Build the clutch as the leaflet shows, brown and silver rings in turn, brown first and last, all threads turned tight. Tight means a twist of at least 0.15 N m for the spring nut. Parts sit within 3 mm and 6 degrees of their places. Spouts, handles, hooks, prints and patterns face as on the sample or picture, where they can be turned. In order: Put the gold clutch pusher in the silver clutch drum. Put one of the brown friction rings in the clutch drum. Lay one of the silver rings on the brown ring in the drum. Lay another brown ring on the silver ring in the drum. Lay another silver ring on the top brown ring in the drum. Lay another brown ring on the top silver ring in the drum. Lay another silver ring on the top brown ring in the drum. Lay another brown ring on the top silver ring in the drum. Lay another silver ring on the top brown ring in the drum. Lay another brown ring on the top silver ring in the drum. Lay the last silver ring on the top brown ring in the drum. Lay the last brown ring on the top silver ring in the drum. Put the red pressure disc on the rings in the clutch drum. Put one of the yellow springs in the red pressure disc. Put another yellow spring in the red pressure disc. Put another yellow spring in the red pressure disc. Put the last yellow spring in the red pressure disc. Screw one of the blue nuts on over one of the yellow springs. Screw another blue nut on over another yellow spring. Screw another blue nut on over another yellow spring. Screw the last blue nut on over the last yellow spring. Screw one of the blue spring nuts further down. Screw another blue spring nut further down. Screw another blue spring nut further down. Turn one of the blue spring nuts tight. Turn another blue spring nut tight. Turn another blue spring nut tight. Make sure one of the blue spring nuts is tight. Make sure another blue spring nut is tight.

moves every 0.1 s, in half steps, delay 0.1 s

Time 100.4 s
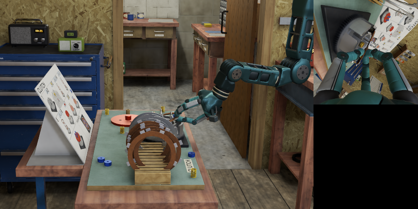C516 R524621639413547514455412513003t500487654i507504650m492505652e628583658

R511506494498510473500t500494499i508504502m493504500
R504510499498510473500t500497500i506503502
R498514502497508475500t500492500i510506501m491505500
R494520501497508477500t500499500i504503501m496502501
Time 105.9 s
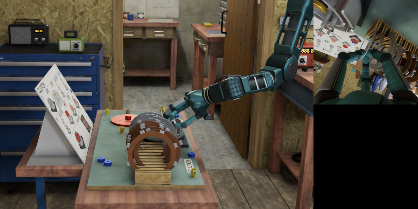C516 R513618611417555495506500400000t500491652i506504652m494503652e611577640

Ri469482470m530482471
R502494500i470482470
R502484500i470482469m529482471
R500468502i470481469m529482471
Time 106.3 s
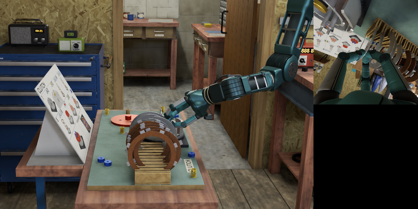C516 R513618611417555495506500400000t500490653i504502651m497502650e611577640

R501456504498502500500i469482468m531482469
R502442511492504500500i468482467m532482468
R504434521484506501500
R508434539469510500500
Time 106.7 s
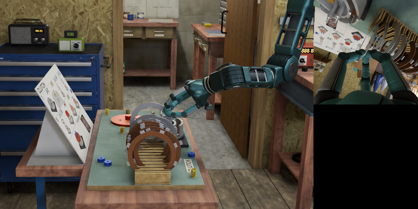C516 R513608612417555494504496400000t500490653i504502651m497502650e612578641

R511446553457514501500
R514466562445518501500
R515484564438520501500
R515498563436520501500
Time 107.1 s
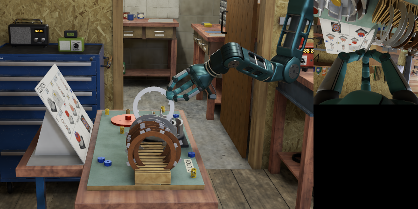C516 R516598623416552485494464407000t500490653i504502651m497502650e615580648

R516506561436520503500
R517512557436522501500
R517516555436522501500
R518520553436522501500
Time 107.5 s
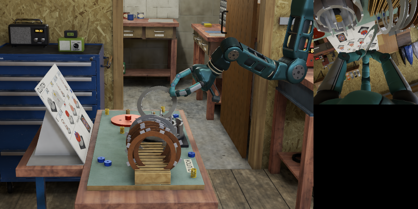C516 R519600635413543476482427435000t500490653i504502651m497502650e624582657

R520524551436522501500
R519528545440520502500
R517532538447518501500
R513530527461514500500
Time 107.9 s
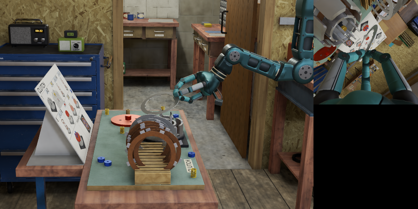C516 R522605645408531474476406475000t500490653i504502651m497502650e634583661

R507522516476510499500
R503514507488504499500
hold
hold
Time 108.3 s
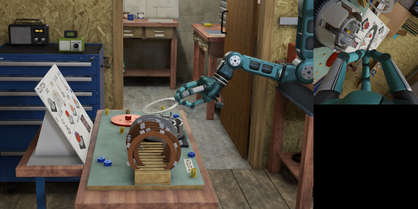C516 R524609648407527475474404492000t500490653i504502651m497502650e638583661

hold
R502500502502496502500
R499502504501492504500
R498508510501484504500
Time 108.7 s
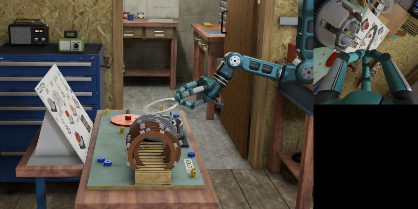C516 R524609649407526473475404491000t500490653i504502651m497502650e638583661

R496514511501480504500
R497522514501480506500
R498528512501484506500
R500532508501490504500
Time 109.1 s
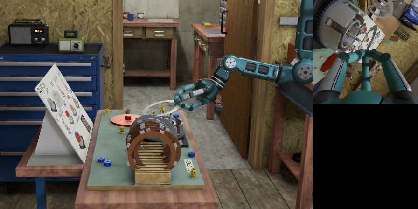C516 R523612651411523461480403488000t500490653i504502651m497502650e637583661

R502534502
R502532500500498500500
R500526500
R498518500
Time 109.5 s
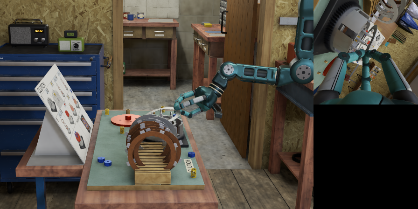C516 R523619651412522458481403487000t500490653i504502651m497502650e636583661

R498514500
R500508500
R500504500
hold
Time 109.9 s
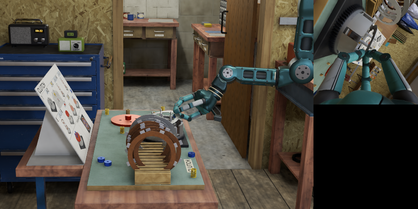C516 R523622651412522458481403487000t500490653i504502651m497502650e635583661

Rt500525484i474485477m525485478
R500496500t500509496i490494494m510495494
R500492498500500498500t500499500i501500500m499500500
R502490500504500491500t500499500
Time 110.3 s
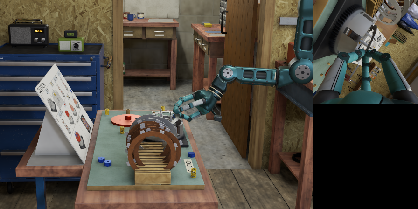C516 R523621651412523458481403487000t500489653i504502651m496502650e635583661

R504492501508500483500t500502499i500500499m501500499
R507492504509500475500t500502499i499500499m501500499
R511494506512500472500t500500499i500500499m500500499
R511498506512500470500t500493499i507504500m493504500
